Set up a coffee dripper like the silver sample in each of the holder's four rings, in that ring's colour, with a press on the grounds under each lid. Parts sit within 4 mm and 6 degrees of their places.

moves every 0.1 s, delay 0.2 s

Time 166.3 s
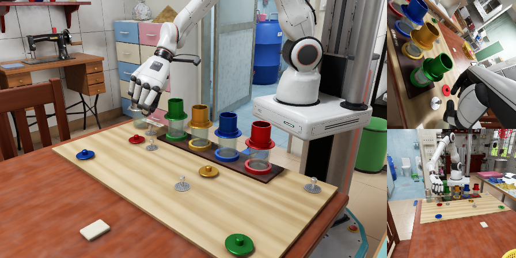C523 R462593499471596503479497402007t524546654i526587656m508562606r486557594l469556584e562462529

R501509500i499500500
R502505500
R501502500
R501501501
hold
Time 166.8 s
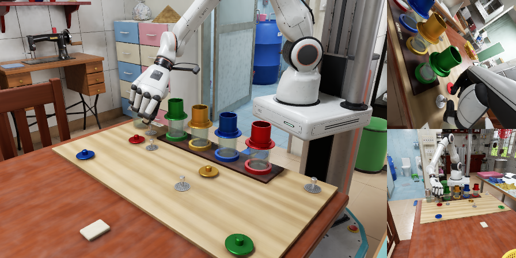C523 R462599499471596502480496402007t524546655i525587656m508562606r486557594l469556584e557465530

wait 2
R500499500
R500500500
R501503500501500500500
R501507500
R501507500
R501504500t500503500i500497500
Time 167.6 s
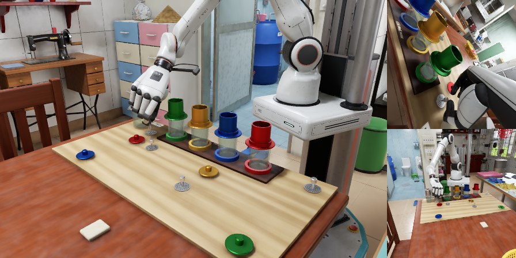C523 R462600499470595503480497402007t524546655i525587656m508562606r486557594l469556584e556465530

R501502500t500505500i500495500
R501502500
Rt500504500i501495500
Ri501495500
Rt500503500i501495500
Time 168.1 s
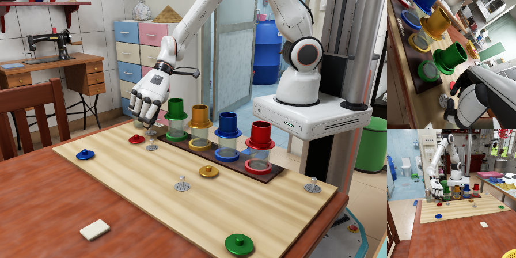C523 R462603499471596503480497402001t524550655i525584657m508561605r486557594l469556584e555466530

Rt500503500i501495500
Rt500500499i500498499
Rt500502498i500497497m500500498r500500498l501500498
R500496501t501505497i500495496m501499495r500500496l501501496
R500491501t501506497r500500496
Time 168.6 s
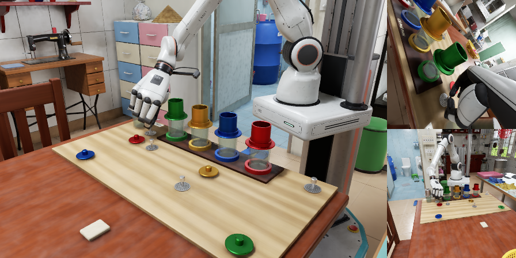C523 R462603499471595503480497402000t524552655i527580658m508562605r486557594l469556584e555466530

R501482500i501494497m500500495r500500496l501501496
R502472499t501507497i501494498m500500495r500500496l501501497
R504462499r500501496l501501497
R506454498m500500496r500501496l500501497
R510450495m500500496r500501496l500501497
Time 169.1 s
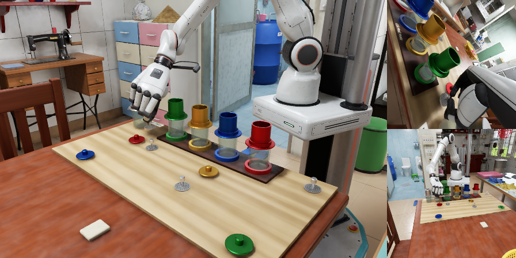C523 R462596499470595503480497402000t524551655i526579657m509561599r486557588l470557579e559464530

R514451493
R519458490i501494496m500500496r499501496l500501497
R524468487
R528478485m500501497r499501497l500501498
R530486485m500502498r500502498
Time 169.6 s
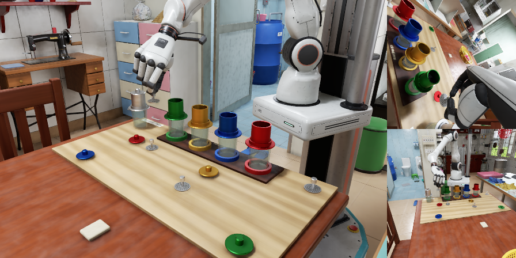C523 R468571496470595503480497402000t525552655i526579657m509561593r486558582l470559575e579457529

R528492485
R524497487499500499500
R517502491
R511504495
R506506498
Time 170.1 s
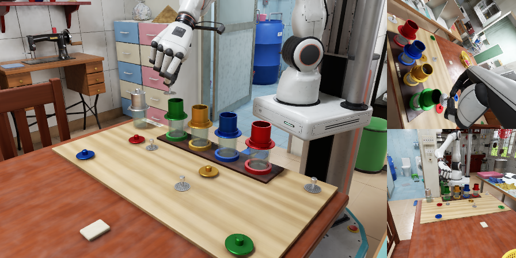C523 R482564488470595504479497402000t525552655i526580657m509563589r486560580l469560573e595455529

R503505499
R501503500
R500501500
hold
hold
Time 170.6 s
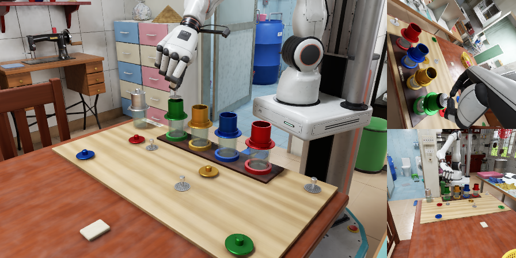C523 R485566486470595503479497402000t525552655i526580657m509563589r486560580l469560573e597455529

R500500501
R501502502
R501504502
R500509501
R500513501
R500515500
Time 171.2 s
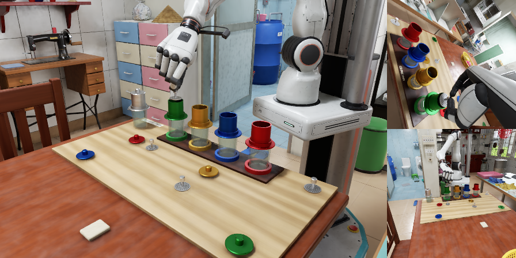C523 R486567486471596503480497402000t525552655i526580657m509563589r486560580l469560573e596455529

R501514500t500505498i501495498m500501500r500501500
R501510501t500502499i500498499m500501500
R500504501t500499500i500501500m500499500r500499500
R500500500t500498500i500502500m500499500r500499500
Rt500497500i500503500
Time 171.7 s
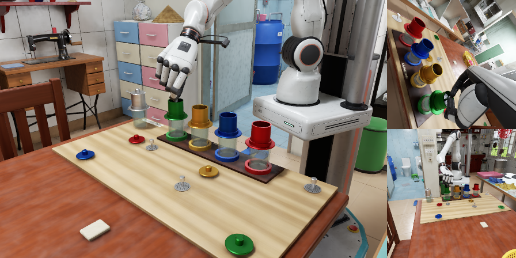C523 R486575486471596503479497402000t524552655i526580657m509564589r486561580l469560573e592455528

Ri499504500m500499505r500499502l500499502
Rt500499500m500499508r500498509l501497507
Rm500501510l500498505
R500493500m500500505r500499505l501496505
R497486498t500498500i500502500m500500503r500500503l501498504
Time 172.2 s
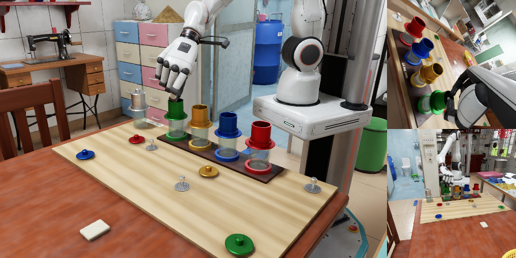C523 R486575486471596503480497402003t524549655i525584657m509562594r486558583l469558575e591455528

R488485490500499498500t500497500m499500503r500500503l501498504
R479491481499498495500i500502500
R471501474498497493500m500500503r499500503l500500502
R469510473498497492500i500501499m500500503r499500503l500501502
R472523476498497491500m500500503
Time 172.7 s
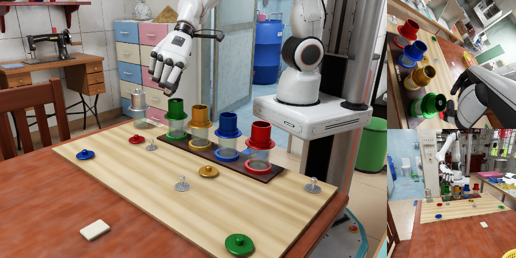C523 R481570482474597502481497402007t524547655i525586657m509562601r486557591l470554582e587455528

R478534482498497491500m500500503r500500501
R485539489498497491500
R491538494498497492500
R495533497498498495500
R498527499498499496500
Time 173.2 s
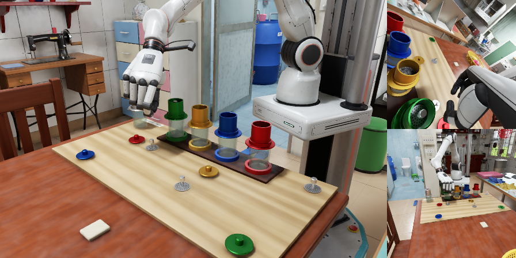C523 R468584470492600499486498401008t524546655i525588656m509562605r486557594l469555584e558465521

R499519501
R500514501499500500500
R501508500
R501505500
R500502501
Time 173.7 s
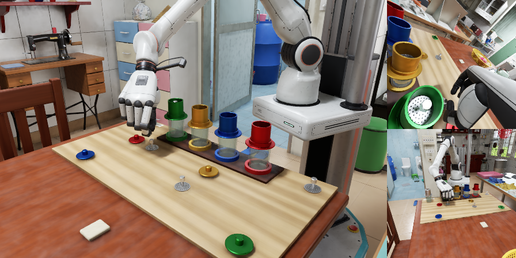C523 R467598469500600497489497401008t524546655i525588656m509562605r486557594l469555584e547472520

hold
hold
R501499500
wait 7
R502503500
R503507500501500499500
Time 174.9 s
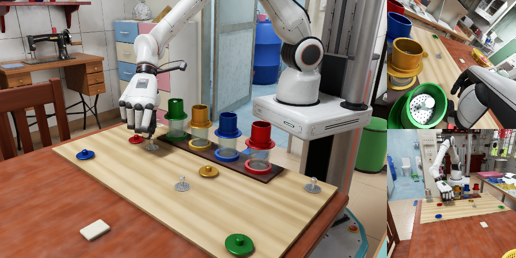C523 R467599469499600496488496401008t524546655i525588656m509562605r486557594l469555584e546472520

R502508500
R501506501t500503500i500498500
R501504501t500505500i500495500
R501502501t500505500
Ri500495500
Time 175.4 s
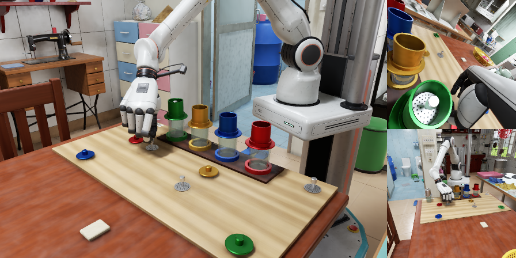C523 R467603469500600497488498401006t524547655i525587656m509562605r486557594l469555584e545474519

Rt500503500i501495500
Ri501495500
Rt500503500i501495500
Rt500499499i500499499
R501494500t500502498i500497498m500500499r500500499l501500499
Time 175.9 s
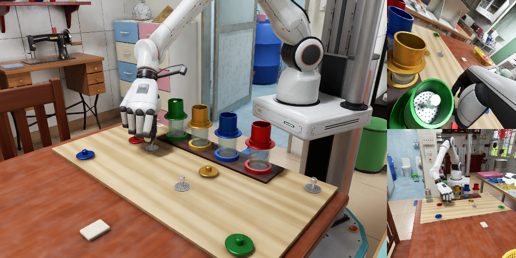C523 R467603469500600497488497401000t524552655i526580657m509562605r486557594l469555584e544474519

R501488500t501504497i501496497m500499495r500500496l501501496
R501477500499501500500t501506497i501495497
R502468500500503500500m500500495r500500496l501501496
R505457501500506500500t501507497m500500495r500500496l501501497
R508452500500509500500r500501496l501501497
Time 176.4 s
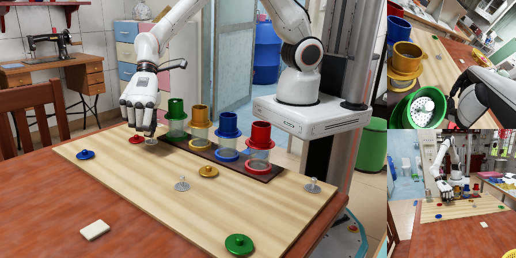C523 R467596469500600497487497401000t524551654i526580656m509561601r486557590l470556581e547472520

R512453501500509500500m500500496r500501496l500501497
R517459500500509500500i501494497m500500496r500501496l500501497
R523471500500508500500
R529480500500507499500m500500496r500501496l500501497
R538484500500508499500
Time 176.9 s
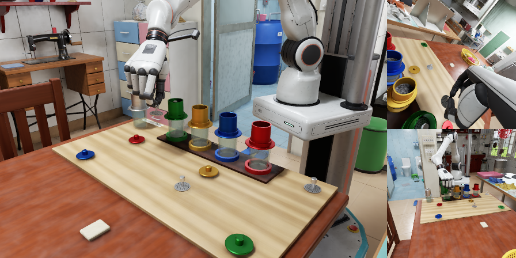C523 R473573469498600497471496404000t525552654i526580657m509561594r486558584l470558576e566461523

R544485500500509500500m500501497r500501497l500501497
R544486500500509500500
R538488501500508499500m500502498r499502498
R531493501500505499500
R525498500500503499500
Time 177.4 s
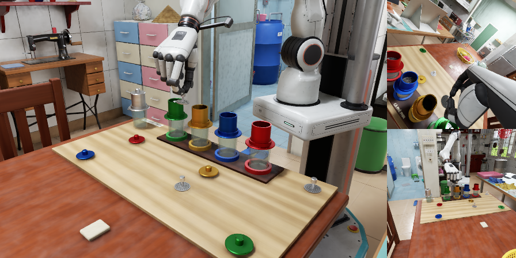C523 R495565469498600496455496411000t525552654i526580657m509562590r486559580l469559572e592455528

R517503500
R510506500501501499500
R504506500
R501504500
hold
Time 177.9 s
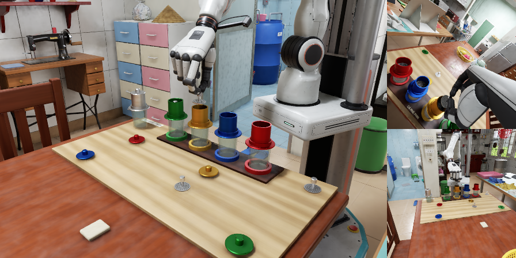C523 R505565469498600497450497413000t525552654i526580657m509564589r485561579l469559572e605455532

R500501501
hold
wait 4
R499500500
hold
hold
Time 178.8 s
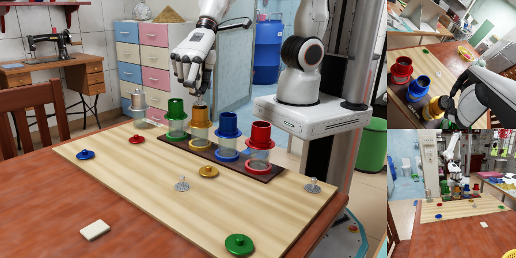C523 R505566469498600497451497413000t525552654i526580657m509564589r485561579l469559572e604455531

hold
R501502501
R502505501
R502510501t500506498
R501513501
R500515501
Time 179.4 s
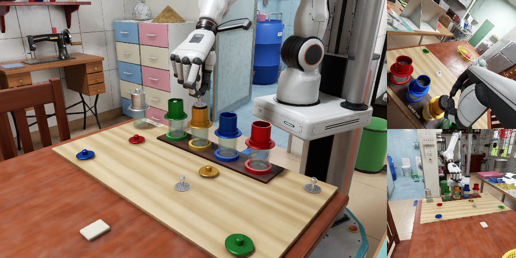C523 R505568469498600497451497413000t525552654i526580657m509564589r485561579l469559572e604455531

R500513501t500504498i500495498
R500509500t500502499i500498499
R500504500t500499500i500501500
R500501500t500498500i500502500
R501500501t500497500i500503500
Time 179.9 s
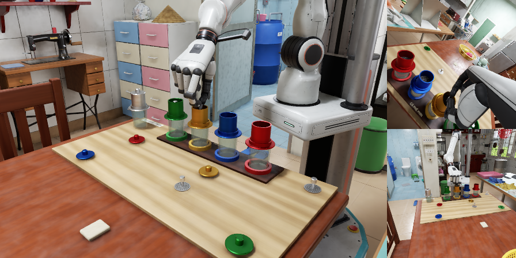C523 R505575469499600497451497413000t524552655i526580657m509564589r485561579l469559572e600455530

Rt500498500i500504500m500499505r500499502l501498503
Rm500499508r500499505l500498505
R500498500m500499508r501496507l501496506
R500492500m500500509r500498508l501498507
R499486499t500498500i499502500m499500508r500500506l501500505
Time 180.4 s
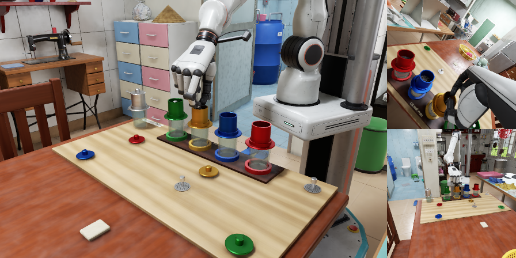C523 R505575469498600497451497413003t524549655i526584657m509563593r486560582l469558574e600455530

R498484492499502500500t500497500i499503500m500498505r500500506l501500505
R497487484499505500500m500500503r500500503
R495495476500510500500m500500502r500500503l500500502
R495504472500514500500r500500502l500500502
R495509474500514500500
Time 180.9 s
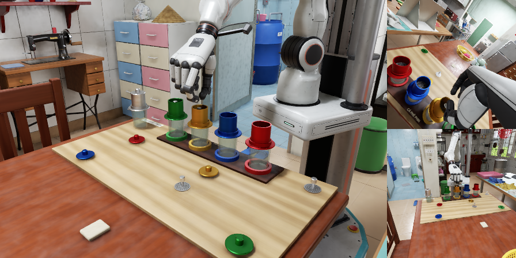C523 R504569465498600497448496415006t524547655i525587657m509561604r486557592l470555583e602455531

R496509478500512501500
R496508481499511501500
R497508484499510501500
R498507486499508501500
R498506487499507501500
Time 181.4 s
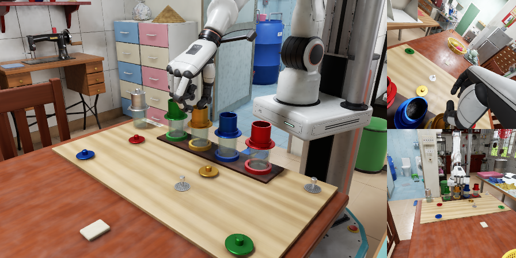C523 R501573452498600498429498430008t524546655i525588657m509562605r486557594l470555585e596455528

R498506488500507500500
R498507489500507500500
R498507488500507501500
R498507488499507501500
R497506488499508501500
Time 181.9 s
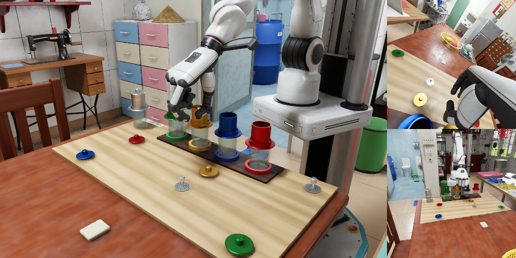C523 R500577445498600498419498441008t524546655i525588657m509562605r486557594l470555585e591455523

R497506488500508500500
R497506487500508500500
R496509483499511500500
R495513476499514501500
R494516472500516501500
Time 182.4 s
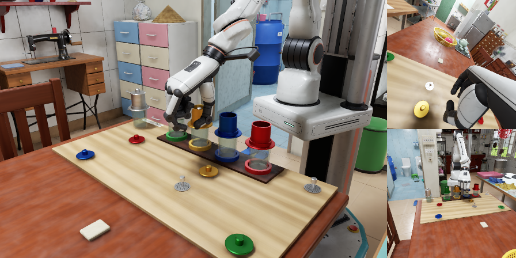C523 R498582437498600499412497453008t524546655i525588657m509562605r486557594l470555585e586456517

R494517472500517501500
R494516474500516501500
R495515478500514501500
R497514482500511500500
R497514485499508500500
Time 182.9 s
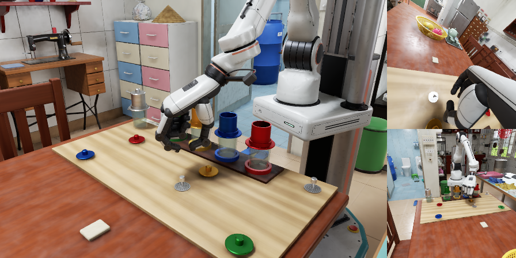C523 R495591423497600500402497481008t524546655i525588657m509562605r486557594l470555585e577463500

R498512489499505501500
R499510494
R500506497
R500504500
R500502500
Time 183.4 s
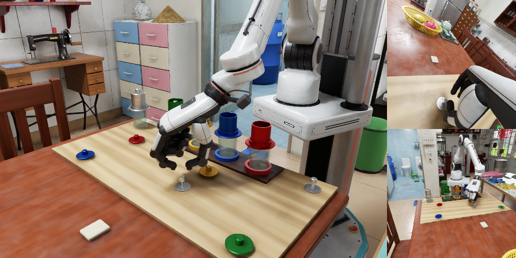C523 R493598415496600500400496494008t524546655i525588657m509562605r486557594l470555585e572469489

R500501501
hold
hold
hold
hold
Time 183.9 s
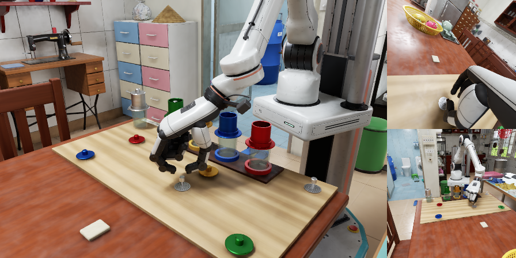C523 R493600415496600500400496494008t524546655i525588657m509562605r486557594l470555585e572470488

hold
R501498502
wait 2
R500500501
R500503502501500499500
R500506502
R500507502
R501505501t500503500i500497500
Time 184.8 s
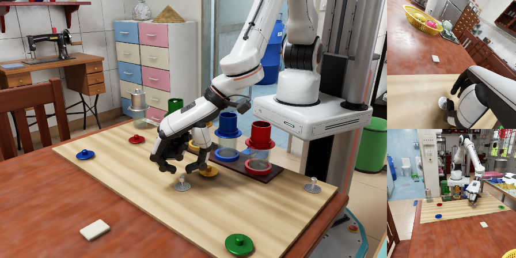C523 R493600415497600500400497494008t524546655i525588657m509562605r486557594l470555585e571470488

R501503501500500500500t500506500i500495500
R501501501
R500500501i501494500
Rt500503500i501494500
Ri501494500
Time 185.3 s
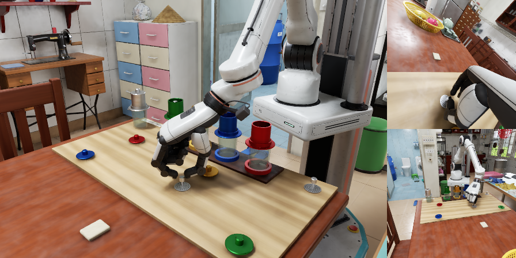C523 R493603415497600501400497494001t524551655i525584657m509562605r486557594l470555585e570471486

Rt500503500i500494500
Rt500501498i500498498l500500499
R501495502t501503497i501496497m500500497r500500497l500501497
R501488502t501506496i501495496m500499495r500500496l501501496
R503478502t501506497r500500496
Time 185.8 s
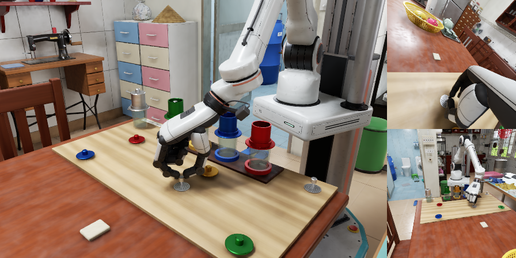C523 R493603415497600501400497494000t524552656i526579658m509562605r486557594l470555585e570471486

R507471503t501507497i501494497m500500495r500500496l501501496
R514468507m500500495r500500496
R522468510r500500496l501501497
R531469513m500500496r500501496l500501497
R538471516m500500496r500501496l500501497
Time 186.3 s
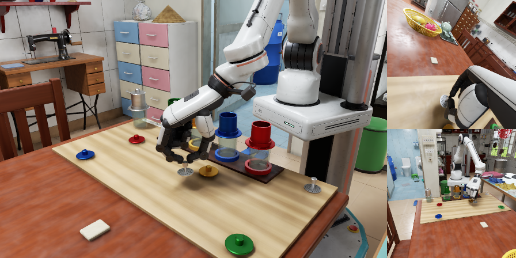C523 R496592416497600501400497494000t524552655i526579657m509561598r486557588l470557579e576466493

R541472517
R542472517500500499500m500501496r499501496l500501497
R542474517
R541474517
R539474517m500502498r500502498l500501499
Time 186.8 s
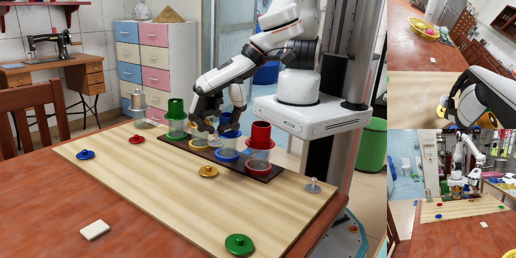C523 R516575424496600500400496494000t524552655i526579657m509561592r486558583l470558575e590457510

R537476516
R533481514
R527488511
R520498508
R514506506500500499500
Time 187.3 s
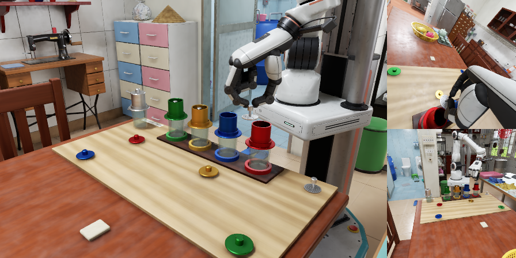C523 R537562432495600499400495494000t524552655i526579657m509564589r486560580l469560573e598455529

R507511504
R503510502
R501507501
R500504501500500499500
R500502501
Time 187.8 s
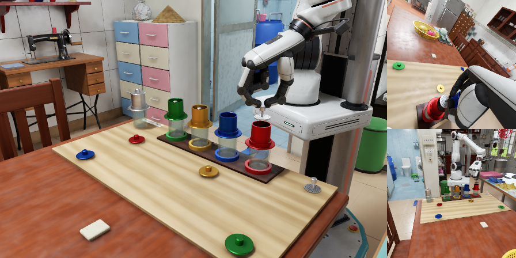C523 R544565434496600500400496494000t524552655i526579657m509564589r486560580l469560573e599455532

hold
hold
R499502502
R499505503
R499510502
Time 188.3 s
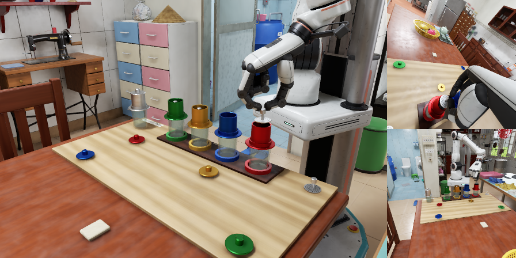C523 R544566434497600500400497494000t524552655i526579657m509564589r486560580l469560572e599455531

R500513501
R500515501
R500515501t501505498i501495498
R499510501t500502499i500498499
R500504501t500499500i500501500
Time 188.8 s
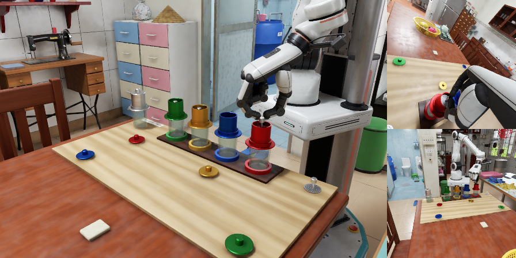C523 R544573435497600500400497494000t524552655i526579657m509564589r486560580l469560573e598455528

R500501501t500498500i500502500
R500500501t500497500i500503500
Ri499505500m500499505r500498503l500499502
Rt500499500m500499508r500497509l501497507
Ri500502500m500499508r500499507l500498505
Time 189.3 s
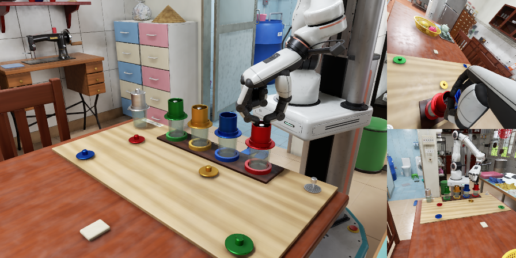C523 R544575435497600500400497494002t524550655i526581657m509564589r486560580l469560573e598455526

Rm500501506r500499504l501498507
Rm499502505r500500503l500500504
R499500501m500500503l500500502
Rm500500503r500500503l500500502
Rm500500503r500500503
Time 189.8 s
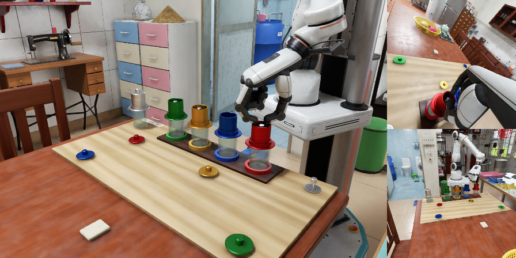C523 R544575435497600500400497494004t524549655i526585657m509564600r486558588l469557581e598455526

Rm500500503r500500503
Rr500500503l501499501
R500496501m500499502l501499501
R500489500l501499501
R504485497t500497500i499502499m500499502
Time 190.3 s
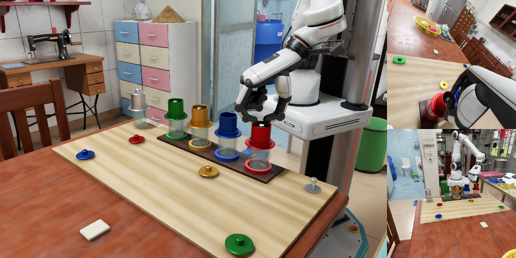C523 R544575435497600500400497494004t524549655i526585657m509563603r486557593l469556583e598455526

R511486493
R519494487l500500501
R526506480i500501500
R531516475
R534523474
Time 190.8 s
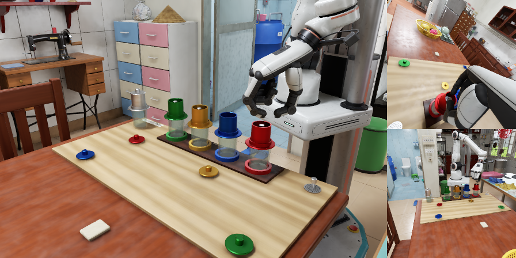C523 R550570430496600499400496495007t524546655i525586656m509562606r486557594l470556584e598455527

R534527475
R531530477
R525530481
R519528486
R513525491
